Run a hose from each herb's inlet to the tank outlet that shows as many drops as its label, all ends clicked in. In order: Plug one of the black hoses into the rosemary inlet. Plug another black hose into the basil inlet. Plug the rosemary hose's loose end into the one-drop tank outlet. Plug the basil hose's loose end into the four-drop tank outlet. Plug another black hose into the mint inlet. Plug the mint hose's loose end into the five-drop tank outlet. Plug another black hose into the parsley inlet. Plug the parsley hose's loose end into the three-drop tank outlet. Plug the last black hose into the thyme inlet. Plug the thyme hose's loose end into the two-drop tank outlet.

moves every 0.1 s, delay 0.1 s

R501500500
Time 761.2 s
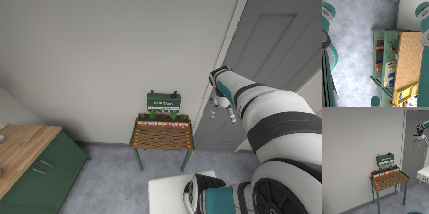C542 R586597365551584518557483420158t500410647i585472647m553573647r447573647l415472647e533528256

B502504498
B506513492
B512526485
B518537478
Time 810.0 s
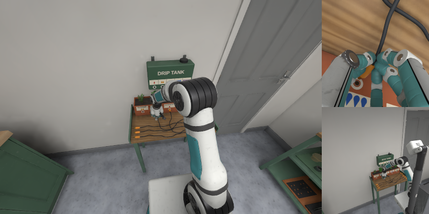C542 R487663411497597523405490528006t500487648i514498647m504505647r494512646l479491645e519542319

R501498509499494498500
R500499508500496499500
R500499507
R500499506500500500500
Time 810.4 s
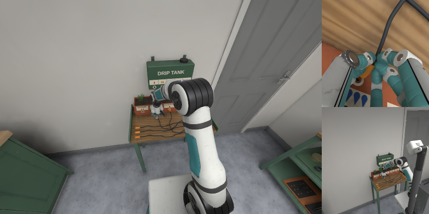C542 R487663415497597522403492522006t500487648i514498647m504505647r494512646l479491645e519544322

R500498505501501500500
R501498503504500500500
R501498502507500501500
Rt500509496
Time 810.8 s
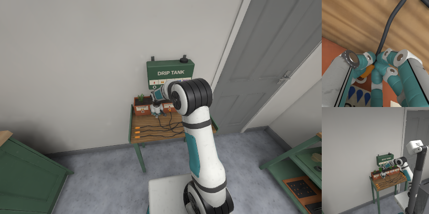C542 R487663416497596527403490522006t500487648i514498647m504505647r494512645l480491645e519544322

Ri491500496m494493495r502492497l503503499
R500498501t500510495i490501495m493492494r503492496l504503498
Ri489501495m493491494r503491496
R501498501503500500500t500512494i488501494m492490493r504490495l506504497
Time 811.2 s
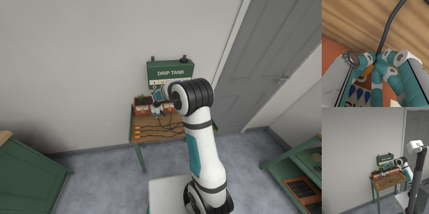C542 R487663416497596528403490522006t500487648i514498647m504505647r495512646l480491645e519543321

R501498502509500501500t500512493i487502493m491489492r504489494l507505496
R501498503515500502500t500513493i487502493r504489494
R500498505516500503500m491488492r504489494
R499498505514500502500i487502493
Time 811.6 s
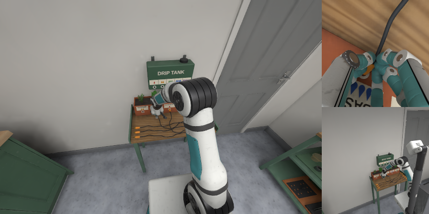C542 R487663418495590544403485520006t500487648i513498646m504504647r495512646l482491644e519541318

R498497507512500502500t500510495i491500496m494493495r501492496l500503499
R496497510508499502500r501493497
R496496514504499502500l499502500
R496495516
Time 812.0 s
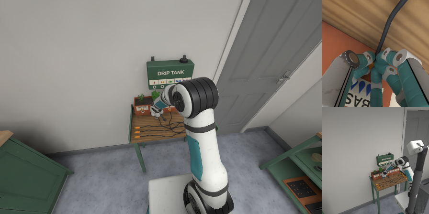C542 R486663420493585553403481518005t500486649i514496647m505503647r494510645l483494643e519541318

R497497515
R497497515
R497497515
hold
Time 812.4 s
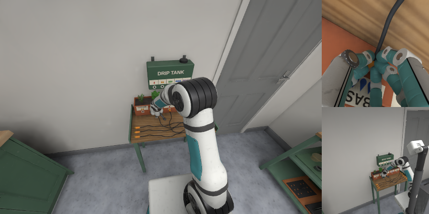C542 R486662422494585552404481519006t500484650i515496648m506503647r494508645l482494643e518541319

Rt500514493i488503494m491493495r503496497l501500500
Rt500515493i487504493m490492494r504495496l502501499
Rt500516492i486504492m490491493r504494496l504501499
R498499510t500517491i485504491m489490491r505494495l504501498
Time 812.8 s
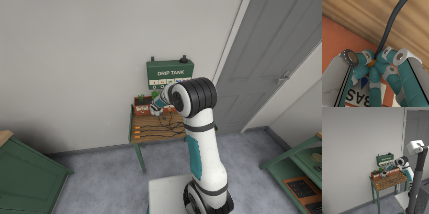C542 R486662422494585552404481519005t500483650i515496648m506503648r494507644l484495643e518541319

R500499505
R501499499
R501499498
R501499498t500515492i487503493m491491493r504496497l499500500
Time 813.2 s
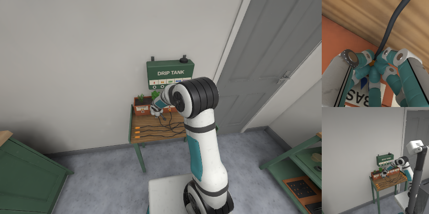C542 R486662420493584554404481518004t500484649i515497647m505503648r494506644l486495642e519540317

R501498498t500508495i494501496m497499496r500501499l496499502
R501498498t500496497i505497499m506511499r494510502l491498504
Rt500489497i511495500m511518499r491515503l489497504
Rt500488498i513493500m512517500r492514503l491497503
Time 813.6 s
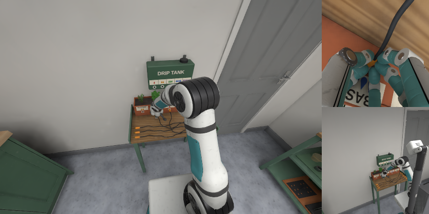C542 R486662419493584554404480518017t500481647i517496646m507510646r489513645l479493645e519540316

Rt500490500i512493501
Rt500496500
Ri502499500
R501498498i499501500
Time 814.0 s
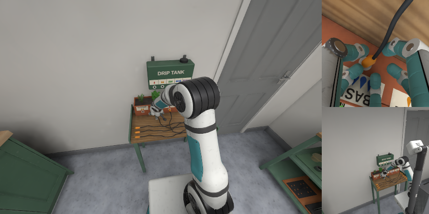C542 R486662419493584554404480518039t500472646i529490646m516522646r484522647l474491646e519540316

R501496496
R502492493
R503486489
R504482484501501501500
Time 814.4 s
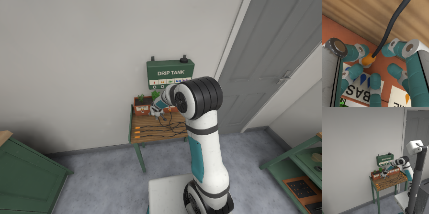C542 R486659416493584554404480518040t500472646i527491646m516522646r484522647l474491646e520538312

R509479480503505503500
R515478478505508505500
R522482482506509506500
R527487488505508506500
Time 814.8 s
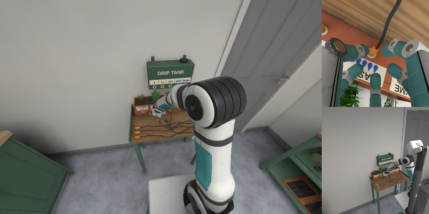C542 R492650408493579560407473526040t500472646i527491646m516522646r484522647l474491646e526532301

R528489490505508506500
R526491492505508505500
R524493496505507504500
R524495498504506504500
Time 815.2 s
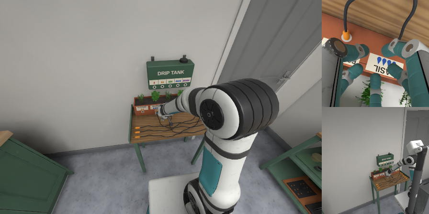C542 R505646405495574567414463534040t500472646i527491646m516522646r484522647l474491646e530529293

R523496498504505504500
R524497498504506504500
R525497499504506504500
R527497500505506504500
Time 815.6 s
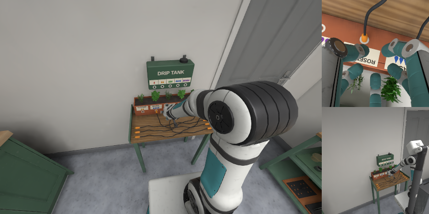C542 R514645405496570571419456538040t500472646i527491646m516522646r484522647l474491646e533528290

R528497500505507504500
R531498501504508504500
R541498502503509505500
R549498504502512505500
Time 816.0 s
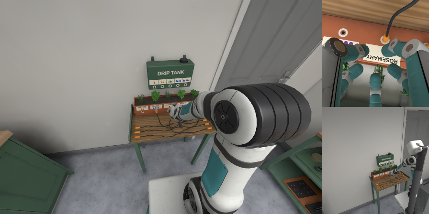C542 R529644406500565576427448544040t500472646i527491646m516522646r484522647l474491646e535528289

R552498507499513505500
R547499507497512504500
R534499505496508503500
R521499503496505502500
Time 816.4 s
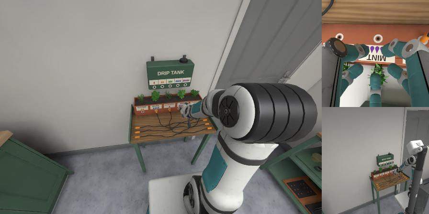C542 R548643408508568573439446558040t500472646i527491646m516522646r484522647l474491646e538528291

R515500502496503501500
R515500502497503502500
R516501501497503502500
R517500501496503502500
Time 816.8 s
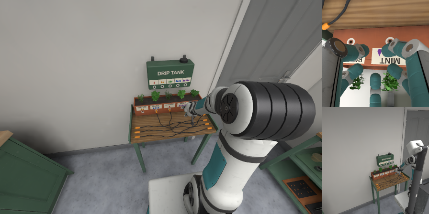C542 R554643409510572569443448563040t500472646i527491646m516522646r484522647l474491646e539529292

R515500502496503503500
R515500503496503503500
R516501502495503503500
R517501502494503503500
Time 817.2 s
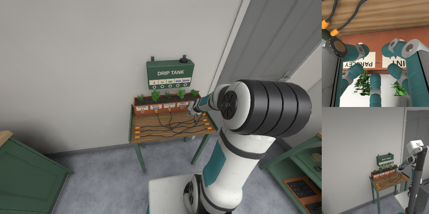C542 R561644410509577563448450569040t500472646i527491646m516522646r484522647l474491646e541529295

R517501502494503503500
R515501502496502503500
R508500500498501501500
R502499499
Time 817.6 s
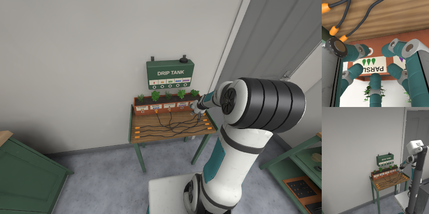C542 R566645411508582557452453574040t500472646i527491646m516522646r484522647l474491646e543530298

R500498499500500500500
R501499499
hold
hold
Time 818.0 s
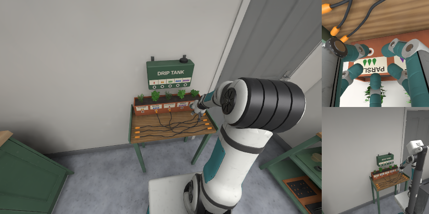C542 R566645411508582557452453574040t500472646i527491646m516522646r484522647l474491646e543530298

hold
R500499500
hold
R500498501501500500500
R501497502502500500500
R501497503502500500500
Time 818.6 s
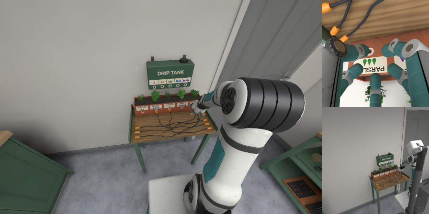C542 R566644412508581558452452573040t500472646i527491646m516522646r484522647l474491646e543530298

R501496504503500501500
R501495505503500501500
R502495506503500500500
R502495507504500499500
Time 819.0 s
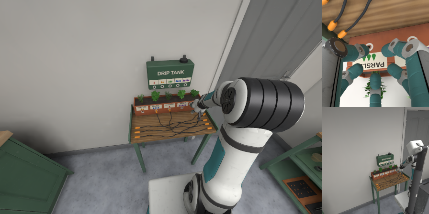C542 R567643415508578562452449571040t500472646i527491646m516522646r484522647l474491646e543531298

R503494507504500499500
R504494507504501500500
R506493507504501499500
R507493507504501499500
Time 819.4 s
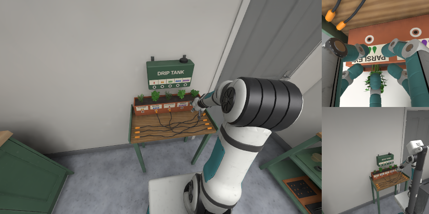C542 R568641418509575566453445569040t500472646i527491646m516522646r484522647l474491646e543531299

R507493507504502499500
R508493507504503498500
R510493507504503497500
R511493506504503497500
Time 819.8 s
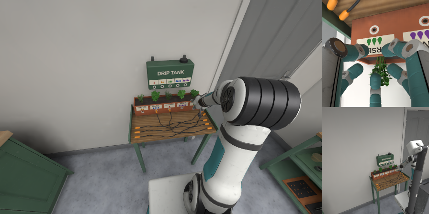C542 R572638422513571569453443567040t500472646i527491646m516522646r484522647l474491646e544531300

R512494504503503497500
R513495503502504497500
R514496502501505497500
R515497500500505497500
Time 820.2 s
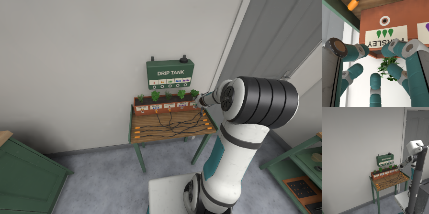C542 R578636424520567571454442568040t500472646i527491646m516522646r484522647l474491646e544532301

R515498499499505497500
R514499498498505497500
R513501496496505498500
R512503494495505498500
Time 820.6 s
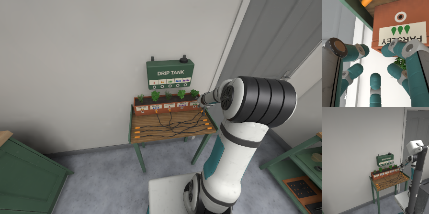C542 R584635424528567569457445571040t500472646i527491646m516522646r484522647l474491646e545532302

R511504493495505499500
R509504493495504499500
R508505492495503500500
R506507492495503501500
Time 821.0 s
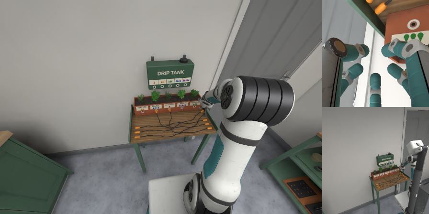C542 R588638421534572561461452578040t500472646i527491646m516522646r484522647l474491646e545532303

R504507491494503501500
R502507492494502502500
R500507492494501502500
R498507492495500503500
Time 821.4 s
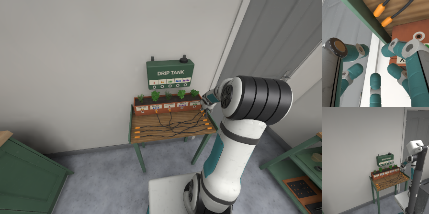C542 R590642417534577553465458584040t500472646i527491646m516522646r484522647l474491646e546533305

R497507492495500504500
R496507493495500504500
R495506494495499504500
R494505495496499504500
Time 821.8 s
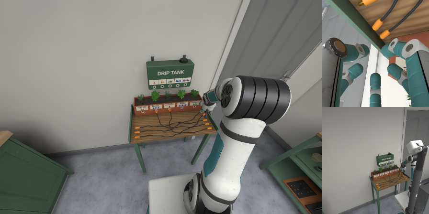C542 R588645414529583547467463587040t500472646i527491646m516522646r484522647l474491646e546533305

R494504496497499504500
R493504496497498504500
R494503496497498504500
R494503497498499504500
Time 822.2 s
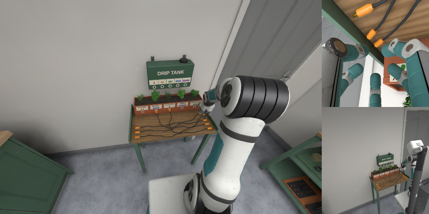C542 R585648412523587543467465588040t500472646i527491646m516522646r484522647l474491646e547534306

R494502498498499504500
R495501498499498503500
R496501498499499503500
R497501498499499502500
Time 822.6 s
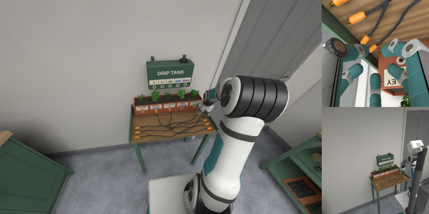C542 R582649412517589542467466588040t500472646i527491646m516522646r484522647l474491646e547534306

R498500499
R498499499500500501500
R499499499
hold
